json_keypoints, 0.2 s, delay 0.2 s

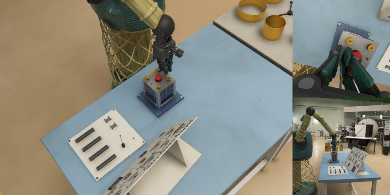R 610 -153 1069, 0 0 -100, 18 -98 0, 7. Base. Camera 1339 -562 2056, -53 22 -82, 49 87 -8
{"arm": {"points": [609.1, -152.6, 1189.0, 607.2, -139.3, 1069.0, 612.2, -165.9, 1069.0]}, "base": [0.0, 0.0, 0.000]}

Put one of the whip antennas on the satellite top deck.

{"arm": {"points": [610.1, -154.8, 1187.0, 608.3, -144.5, 1067.1, 612.0, -164.1, 1067.0]}}
